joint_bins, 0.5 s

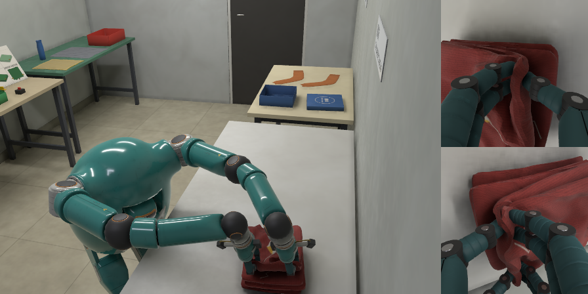R joints 125 27 -80 55 -61 74 102, 580 124 101, -11 43 -89, -62 68 40, 1, tips 0 -17 144, 12 1 145, -12 2 146. L joints 128 31 -101 35 -84 103 -24, 665 206 98, -9 43 -90, 61 -69 -39, 2, tips 0 14 145, 12 -5 147, -12 -4 148. Torso joints 360. Base. Camera 1250 -557 997, -68 57 -46, 66 75 -4

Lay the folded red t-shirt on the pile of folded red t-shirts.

124 131 129 129 128 126 124 0 128 128 128 128 128 128 128 128 128 125 116 127 108 126 127 120 0 128 128 128 128 128 128 128 128 128 128 128 128 128
